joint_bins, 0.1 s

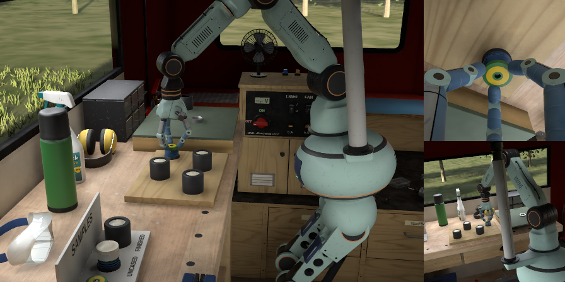R joints -22 28 97 -5 48 25, 468 187 67, 0 -1 -100, 100 -1 0, 33, tips 0 -22 146, 24 14 146, -20 11 146. Torso joints 275. Base. Camera 184 1693 609, 10 -94 -33, -99 -11 0

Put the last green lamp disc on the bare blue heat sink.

128 129 128 128 127 128 32 128 128 128 128 128 128 128 128 128 128 128 128 128
